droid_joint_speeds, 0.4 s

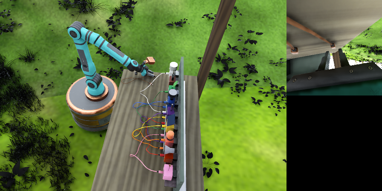R joints 4 -9 132 83 20 -95, 676 29 855, 79 28 -54, -33 94 0, 28. Base. Camera 882 -1328 2198, -13 62 -77, 97 23 2

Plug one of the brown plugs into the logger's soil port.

[0.00, 0.03, 0.04, 0.21, -0.01, -0.21, 0.74, 0.000, 0.000, 0.000]
